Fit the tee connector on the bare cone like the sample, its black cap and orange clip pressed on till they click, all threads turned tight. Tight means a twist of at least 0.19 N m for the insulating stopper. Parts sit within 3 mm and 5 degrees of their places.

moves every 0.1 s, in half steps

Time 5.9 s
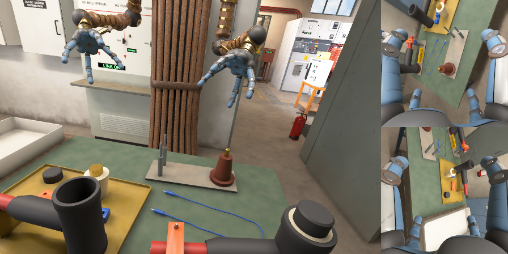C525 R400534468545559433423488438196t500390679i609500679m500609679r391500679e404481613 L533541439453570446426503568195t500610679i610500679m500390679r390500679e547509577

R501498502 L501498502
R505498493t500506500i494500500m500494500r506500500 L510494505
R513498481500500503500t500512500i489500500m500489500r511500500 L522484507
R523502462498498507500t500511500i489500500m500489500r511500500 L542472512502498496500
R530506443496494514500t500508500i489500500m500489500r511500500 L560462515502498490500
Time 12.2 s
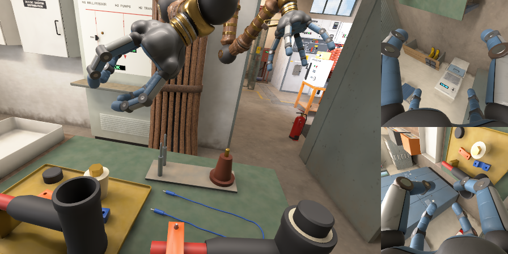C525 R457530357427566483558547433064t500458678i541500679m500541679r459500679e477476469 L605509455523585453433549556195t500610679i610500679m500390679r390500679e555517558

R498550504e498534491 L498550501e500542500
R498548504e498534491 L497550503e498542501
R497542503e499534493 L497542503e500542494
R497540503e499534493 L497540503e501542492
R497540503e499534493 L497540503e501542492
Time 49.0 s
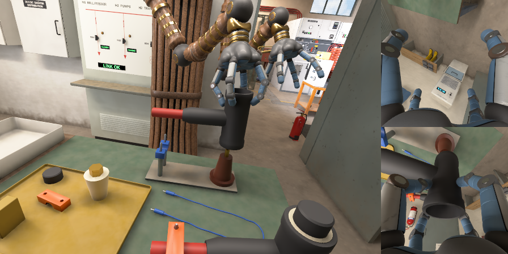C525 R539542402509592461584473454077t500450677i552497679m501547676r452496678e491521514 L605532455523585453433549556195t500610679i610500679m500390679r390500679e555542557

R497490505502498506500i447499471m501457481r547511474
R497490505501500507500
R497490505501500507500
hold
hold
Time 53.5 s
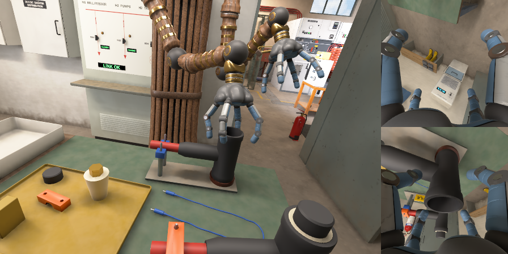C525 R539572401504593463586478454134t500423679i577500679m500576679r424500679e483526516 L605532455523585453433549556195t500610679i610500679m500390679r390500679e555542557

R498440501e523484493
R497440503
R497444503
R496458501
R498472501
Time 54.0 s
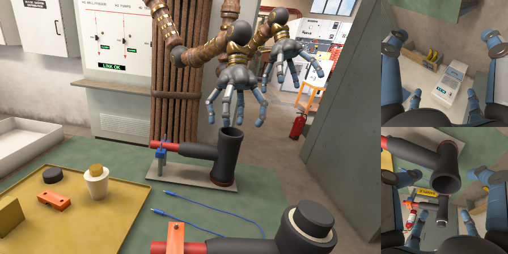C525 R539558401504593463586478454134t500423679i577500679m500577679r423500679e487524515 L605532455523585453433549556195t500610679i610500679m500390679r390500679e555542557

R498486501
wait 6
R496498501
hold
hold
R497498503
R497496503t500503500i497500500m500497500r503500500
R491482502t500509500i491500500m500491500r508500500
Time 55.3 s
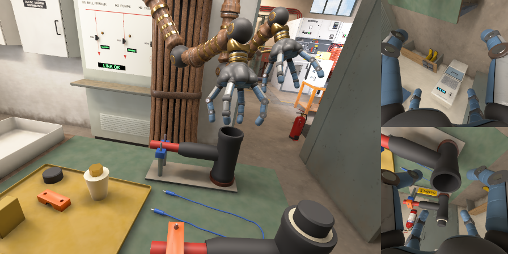C525 R539557401504593463586478454131t500425679i576500679m500575679r425500679e488523514 L605532455523585453433549556195t500610679i610500679m500390679r390500679e555542557

R481470503499500498500t500512500i488500500m500488500r512500500
R455466499496498493500t500512500i488500500m500488500r512500500
R425472495494496487500t500512500i488500500m500488500r512500500
R402488489489496483500t500512500i488500500m500488500r512500500e435540519
R389504484483494480500t500512500i488500500m500488500r512500500e417546529
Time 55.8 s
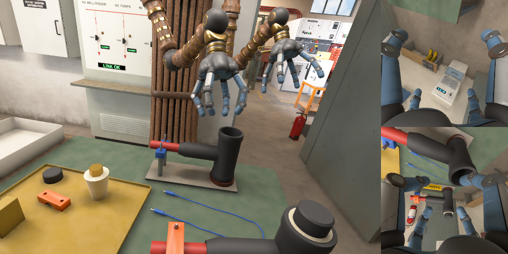C525 R522550399515589457584466459093t500445679i557500679m500557679r443500679e478529517 L605532455523585453433549556195t500610679i610500679m500390679r390500679e555542557

R388516479480494480500t500512500i488500500m500488500r512500500
R390522478480496486500t500501500i499500500m500498500r502500500
R394526477483498496500t500504499i494500499m500494499r507500499
R397530475488500502500t500502500i498500500m500498500r503500500
R400532475492500506500t500504500i495500500m500495500r505500500
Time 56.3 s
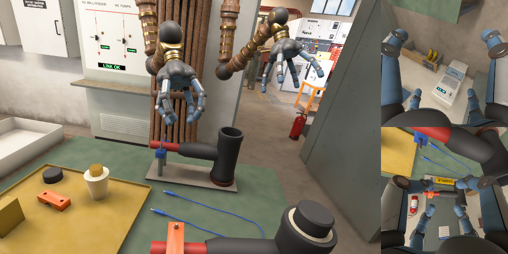C525 R493557392522581445583455467075t500454678i548500679m500548679r453500679e455538524 L605532455523585453433549556195t500610679i610500679m500390679r390500679e555542557

R399534473493500511500t500499500i500500501m500501500r500500501
R400536472495502512500t500503499i495500499m500495499r505500499
R401536473500502513500t500501500i498500500m500498500r502500500e496500493
R406536472510502515500i497500499m500497500r504500499e525490468
R413532472521502516500t500504499i493500498m500493498r507500498e547478441
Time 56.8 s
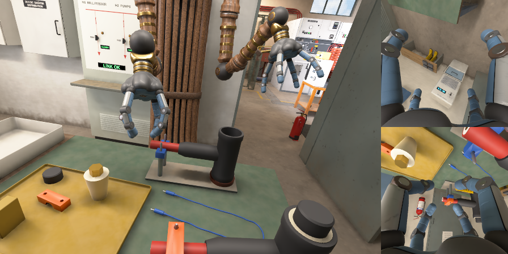C525 R466568383511584448588467465070t500455678i545500678m500544678r457500678e451539522 L605532455523585453433549556195t500610679i610500679m500390679r390500679e555542557

R427528473529502515500t500501500i498500500m500499500r502500500e559466418
R440522475534500513500t500499501i501500501m500502501r497500501
R444520477536500511500t500498501
R442520478537500510500
R439522478538500507500
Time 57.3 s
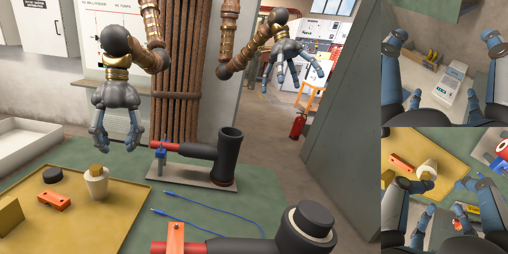C525 R449576377502598478590489459070t500455679i544500679m500544679r456500679e463528497 L605532455523585453433549556195t500610679i610500679m500390679r390500679e555542557

R438522476536500506500i501500500
R438528476529500504500
R442534478522500505500
R460534487513500502500
R482526494
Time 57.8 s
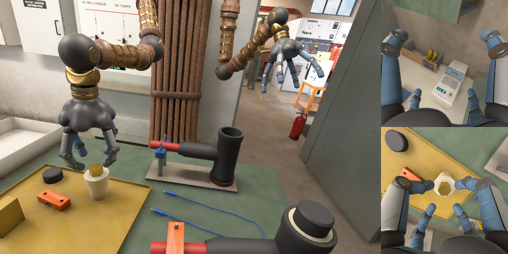C525 R435585372500600501591500458070t500455679i545500679m500545679r455500679e458515474 L605532455523585453433549556195t500610679i610500679m500390679r390500679e555542558

R496514501
hold
hold
hold
hold
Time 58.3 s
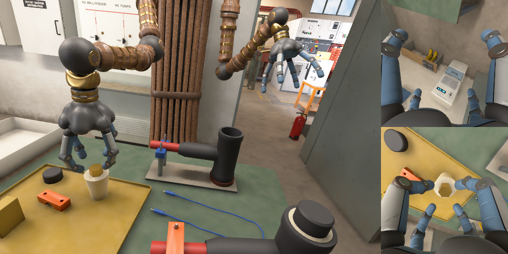C525 R435586372500600500591500458070t500455679i545500679m500545679r455500679e457515474 L605532455523585453433549556195t500610679i610500679m500390679r390500679e555542558

hold
hold
R503498503
hold
R500498503
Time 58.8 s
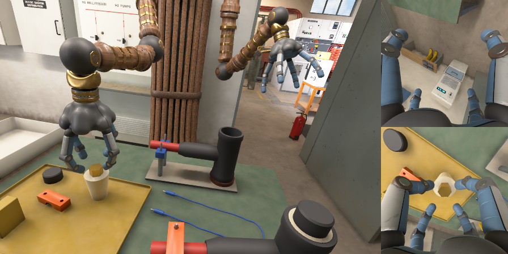C525 R435586372499600500591500458070t500455679i545500679m500545679r455500679e457515474 L605532455523585453433549556195t500610679i610500679m500390679r390500679e555542558

hold
hold
R498508501t500505500i495500500m500494500r506500500
R497520503t500511500i489500500m500489500r511500500
R498528504t500512500i488500500m500488500r512500500
R500532503t500512500i488500500m500487500r513500500e499494493
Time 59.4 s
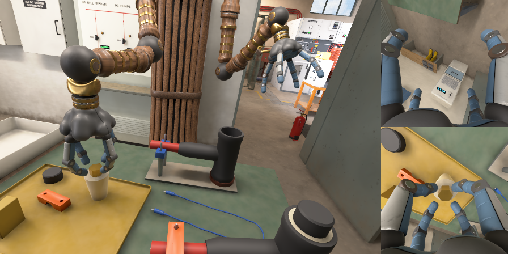C525 R435591372500600500591500458048t500467679i534500679m500534679r466500679e456515474 L605532455523585453433549556195t500610679i610500679m500390679r390500679e555542558

R500524503t500512500i488500500m500487500r513500500
R500514503t500512500i488500500m500487500r513500500
Rt500502499i496500498m500496498r504500498
Rt500503497i494500496m500493495r505500496
R498502501t500504496i491500495m500490494r507500495
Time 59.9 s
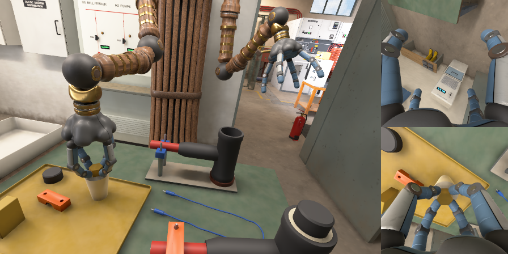C525 R435594372500600500591500458031t500476678i526500678m500526679r476500678e457515474 L605532455523585453433549556195t500610679i610500679m500390679r390500679e555542558

Rt500503499i495500498m500494497r504501498
Rt500502499
Ri496499498
hold
hold
hold
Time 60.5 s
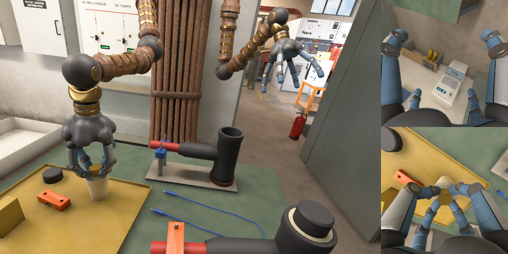C525 R435594372500600500591500458031t500475678i526500678m500526679r476500678e457515474 L605532455523585453433549556195t500610679i610500679m500390679r390500679e555542558

R497482503t500506497i490499495m500490495r508501496
R501464504t500511494i483499491m500483491r515501492
R515442508492494499500t500513493i480500489m500479489r519501490
R526426515484490500500t500515492i477500487m500477487r521501488
R532432523477484501500t500516491i475499486m499475485r523501487
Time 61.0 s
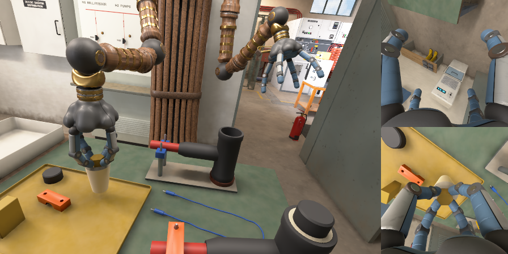C525 R437584373500600494592498461029t500476677i525500678m501524678r477499677e459519480 L605532455523585453433549557195t500610679i610500679m500390679r390500679e555542558

R535446523473480499500t500517491i474499485m499474485r524501486
R535458523472480501500
R535462520470480502500
R535466520470478502500e489538570
R537464521472478501500
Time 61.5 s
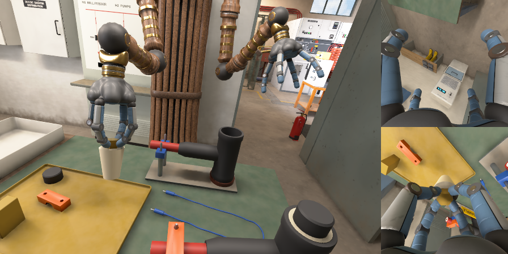C525 R447572378502594467598492482028t500477677i525500678m501524678r477499677e458531502 L605532455523585453433549556195t500610679i610500679m500390679r390500679e555542557

R539464522470478502500
R541464520470478502500
R543464523471476503500
R550460525475474505500
R560454528482470507500
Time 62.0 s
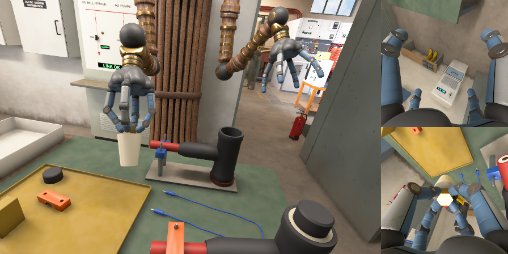C525 R460562383509583445600494506028t500477677i525500677m501524678r477499677e448539520 L605532455523585453433549556195t500610679i610500679m500390679r390500679e555542557

R567450527491468511500
R574448526495466512500
R574448526495466512500
R574448529495466512500t500517490i474498485r523502486
R574450529495466512500
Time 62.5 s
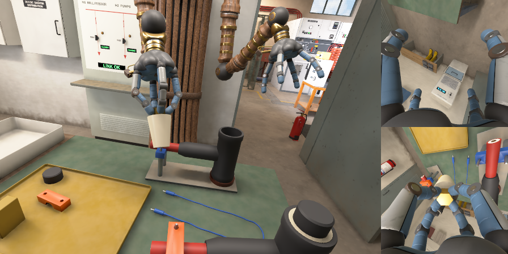C525 R481549390517581444592507538028t500477677i525500677m501524678r477499677e450539521 L605532455523585453433549556195t500610679i610500679m500390679r390500679e555542557

R576452527495466512500e535490489
R577454526496466511500
R577456526500466513500
R573460524504468515500
R571464521510470515500
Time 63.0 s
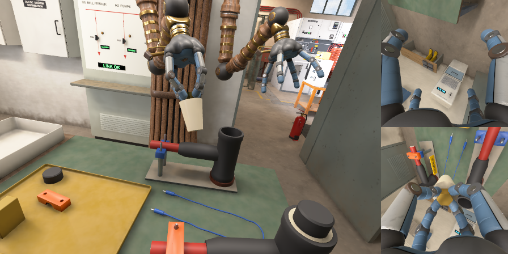C525 R502537397524583450574518565028t500477677i525500677m501524678r477500677e460535516 L605532455523585453433549556195t500610679i610500679m500390679r390500679e555542557

R568468521513470515500
R565472521516470515500
R565478521516472515500
R568482521514472517500e560460462
R569490523514474517500
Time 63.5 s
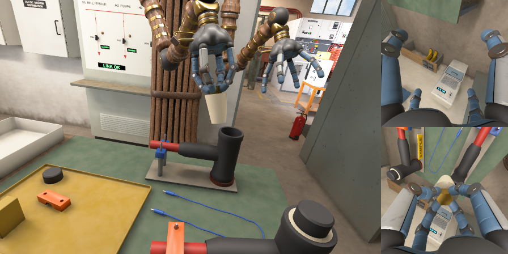C525 R522532402521593469550517585028t500477677i525500677m501524678r477500677e476526505 L605532455523585453433549556195t500610679i610500679m500390679r390500679e555542557

R568506524512478514500
R558522522509484511500i474497485m498474484r523503486
R536528514
R512524508500498500500
R498512504
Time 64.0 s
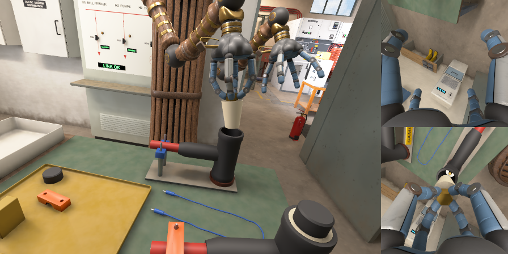C525 R535539407515596478537515592028t500477677i525500677m501524678r477500677e482522502 L605532455523585453433549556195t500610679i610500679m500390679r390500679e555542557

R497500503
hold
hold
R502502496505500503500
R507508489512500508500
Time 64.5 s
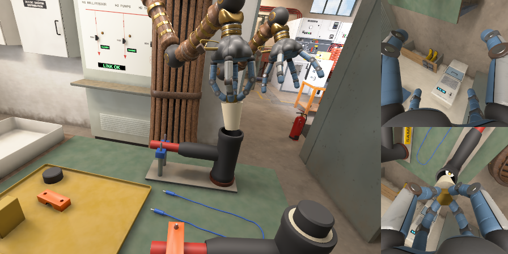C525 R535540406515597480537514592028t500477677i525500677m501524678r477500677e482522502 L605532455523585453433549556195t500610679i610500679m500390679r390500679e555542557

R510516484516500510500
R511522482518500511500
R510526484516500513500e531458463
R510528487515500511500
R506532492511500509500
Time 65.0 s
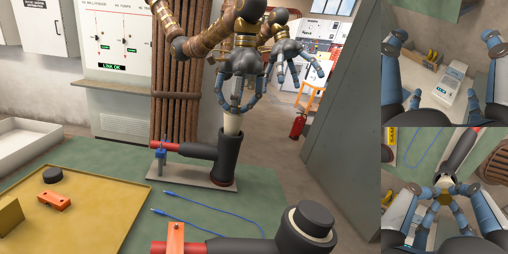C525 R539548402503600496536502593028t500477677i525500677m501524678r477500677e490512492 L605532455523585453433549556195t500610679i610500679m500390679r390500679e555542558

R502534493507500505500
R500530497504500502500
R498526501
R497522503
R497520503
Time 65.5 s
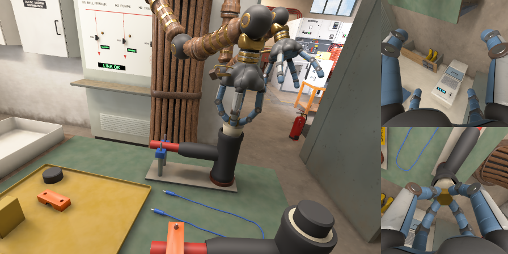C525 R540557401500600500536500593028t500477677i525500677m501524678r477500677e490510490 L605532455523585453433549556195t500610679i610500679m500390679r390500679e555542558

R497518503
R497516503
R497514503
R497510503
hold
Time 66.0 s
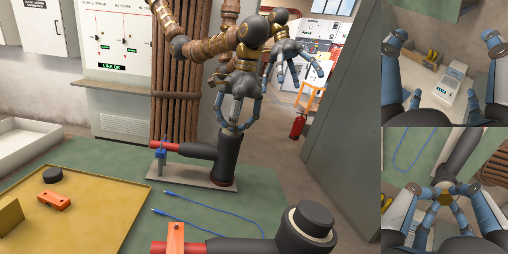C525 R540562401500600500536500593028t500477677i525500677m501525678r477500677e488512491 L605532455523585453433549556195t500610679i610500679m500390679r390500679e555542558

R497502500t501517491i474496485m497473485r522502488
hold
hold
R497502500500524500500
R497502500500550500500
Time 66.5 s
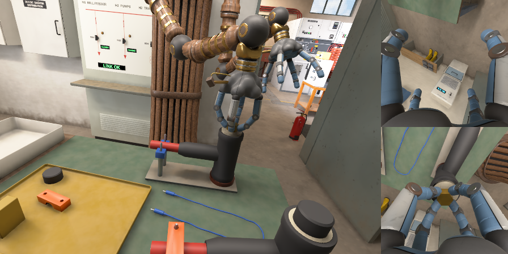C525 R540562401500600500548500588028t500477677i525500677m501525678r477500677e489511491 L605532455523585453433549556195t500610679i610500679m500390679r390500679e555542557

R497502500500574500500e523490509
R498502501500592500500
R498502501500602500500
R498502501500602500500
R500500500500602500500e526484509
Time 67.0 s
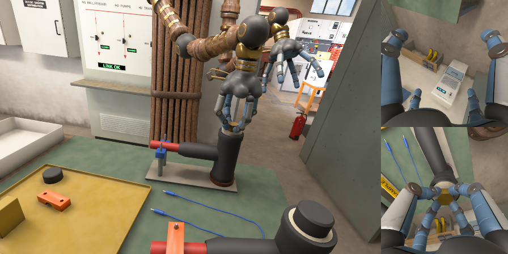C525 R539562401500600500598500519028t500477677i525500678m501524678r478500677e494509494 L605532455523585453433549556195t500610679i610500679m500390679r390500679e555542557

R500500500500602500500
R500500500499602498500t501517490m495473484
R500500500499602498500e527482511
R500500500500602500500
R500500500500602500500
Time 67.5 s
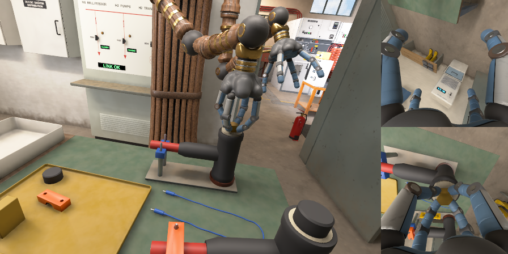C525 R539563401500600500571500430028t500476678i525499677m501523678r477499677e501505497 L605532455523585453433549556195t500610679i610500679m500390679r390500679e555542557

R500500500499602498500t501518490i474498485m496475485r521504488
R500500500499602498500
R500500500500604500500e528476508
R502500499500604500500
R503500500497602500500
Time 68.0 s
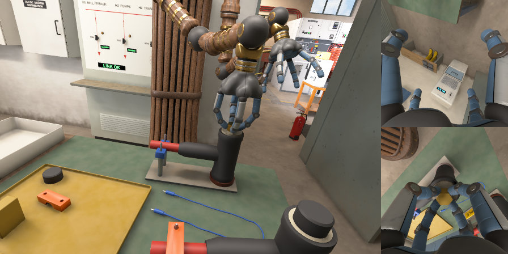C525 R539563401500600501482501402028t500476678i525499677m500523678r477498678e508501500 L605532455523585453433549556195t500610679i610500679m500390679r390500679e555542557

R502500499497602500500
R502498499499602498500e525474505
R502498499499602498500
R502498499498602501500t501519489m498475485r523505487
R502498499498602501500
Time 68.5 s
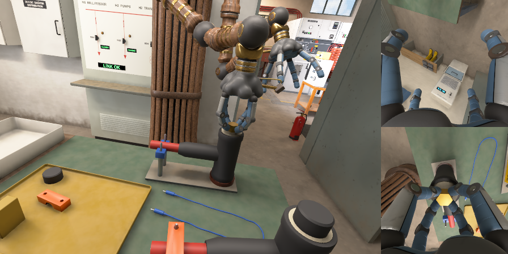C525 R539563401500600501409500459028t500476677i524500677m499524678r476499678e514495502 L605532455523585453433549556195t500610679i610500679m500390679r390500679e555542557

R500498497497602500500e523472502
R500498497497602500500t501518490i476495486
R500498497497602500500
R499498498499602498500t501517490m499473484
R499498498500600500500
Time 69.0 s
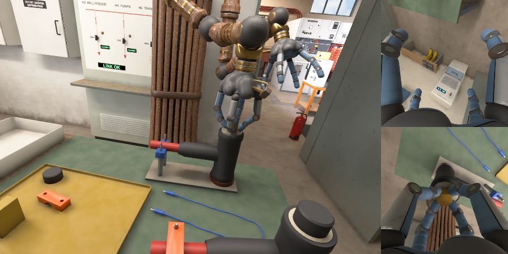C525 R539563401501600500415500552028t500477677i524501677m499525678r476500678e519489504 L605532455523585453433549556195t500610679i610500679m500390679r390500679e555542557

R499498498498596501500e518470493
R499498498498582501500
R499496498497562500500
R499496498499536498500
hold
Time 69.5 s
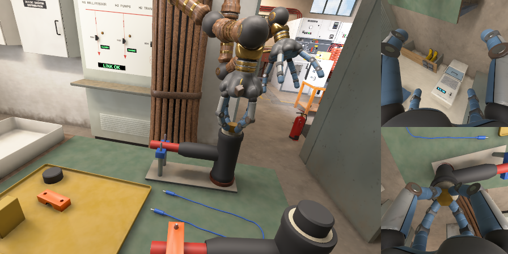C525 R539563401501600500456500590028t500477677i525501677m500525678r477500678e522484504 L605532455523585453433549556195t500610679i610500679m500390679r390500679e555542557

hold
R498494501t501514493i480496489m498478488r519503490
R497494503498496501500t500505497i492498496m499491496r507501497
R497492503498492501500t500499500i500501500m500501500r499500500
R497494503500484500500i501500500m500501500
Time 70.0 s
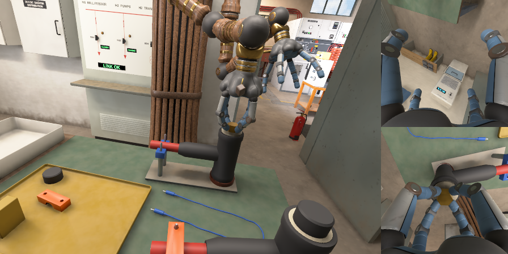C525 R539562401500600500452500588032t500476677i526502678m500527679r475499678e522484504 L605532455523585453433549556195t500610679i610500679m500390679r390500679e555542557

R497494503500464500500t500499500i501499500m500501500r499501500
R497496503500444500500t500498499i501499499m500501499r498501499
R497498503500424500500t500495500i504498499m500505499r495501499
R497500503500408500500t500494501i505498500m500505500r493501500
R497498503499400498500t500495502
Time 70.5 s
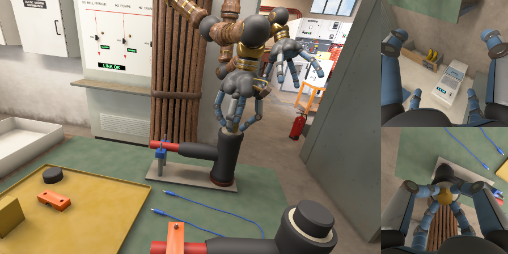C525 R540562401499600500408500538042t500470678i531500678m500531678r468500678e519489504 L605532455523585453433549556195t500610679i610500679m500390679r390500679e555542557

R496500501499400498500t500496501m500503501r497500501
R497500503502402499500
R497500503502400499500
R497498503500400500500
R496498501500402500500
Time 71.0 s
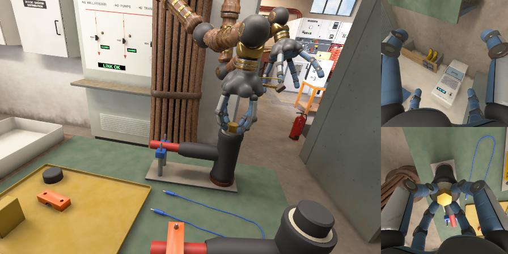C525 R540562401500600500416499446047t500467678i533500678m500533679r467500679e513496503 L605532455523585453433549556195t500610679i610500679m500390679r390500679e555542557

R496498501500402500500
R497498503502400499500e480514486
R497500503502400499500
R496500501500402500500
R497500503500402500500
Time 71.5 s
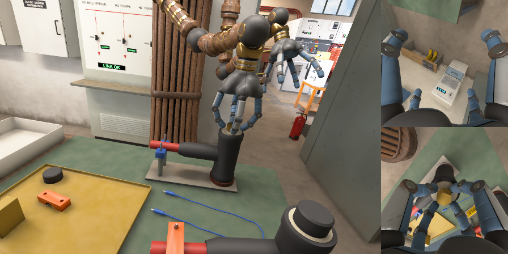C525 R539562401499600500495500400047t500467678i533500678m500533679r467500679e507502500 L605532455523585453433549556195t500610679i610500679m500390679r390500679e555542557

R497498503502400499500e480510486
R497498503502400499500
R498496501500402500500
R497498503500402500500
R496498501500400497500
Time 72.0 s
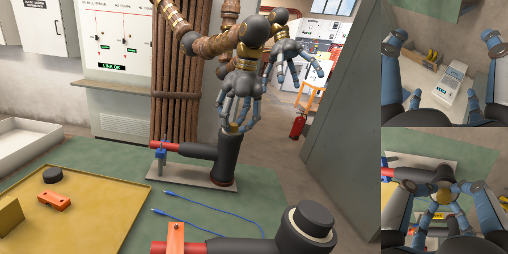C525 R540562401500600500579500439047t500467678i533500678m500533679r467500679e500507497 L605532455523585453433549556195t500610679i610500679m500390679r390500679e555542557

R496500501502400499500e480506486
R497500503500402500500
R498498501500402500500
R497498503500400500500
R496498501500400500500
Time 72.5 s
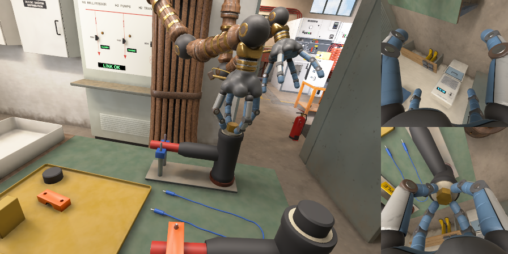C525 R539562401499600500595501530047t500467678i533500678m500533679r467500679e493510494 L605532455523585453433549556195t500610679i610500679m500390679r390500679e555542557

R496498501500402497500e481504484
R497498503502402499500
R497498503500400500500
R497498503500400500500
R497498503500414497500
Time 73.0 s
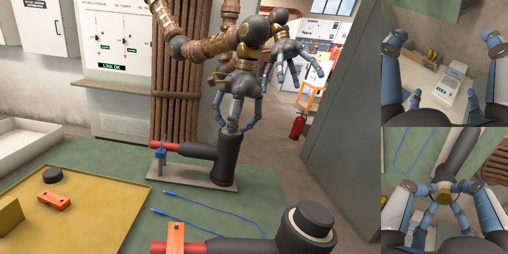C525 R540562401499600500531500595047t500467678i533500678m500533679r467500679e487512490 L605532455523585453433549556195t500610679i610500679m500390679r390500679e555542557

R498498501500434497500
R497498503500462500500
R497498503500486500500
hold
hold
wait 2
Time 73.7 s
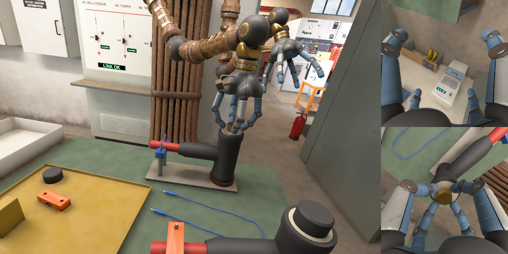C525 R540562401500600500507500600047t500467678i533500678m500533679r467500679e485512488 L605532455523585453433549556195t500610679i610500679m500390679r390500679e555542557

R496498501
R494498502
hold
hold
R497498503500502500500m500499500r501500500
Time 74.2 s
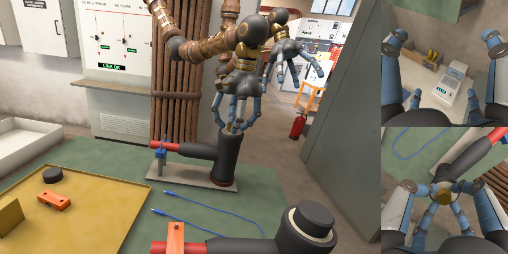C525 R539562401500600500508500600047t500467678i533500678m500533679r467500679e484513488 L605532455523585453433549556195t500610679i610500679m500390679r390500679e555542557

R497498503500504500500t500506500i495500500m500493500r506500500
R498498501500506500500t500511500i489500500m500488500r512500500
R498498501500510500500t500511500i489500500m500488500r512500500
R497498503500520500500t500504500i490500500m500494499r506500499
R496498501500534500500t500503498i495500498m500493497r506500497
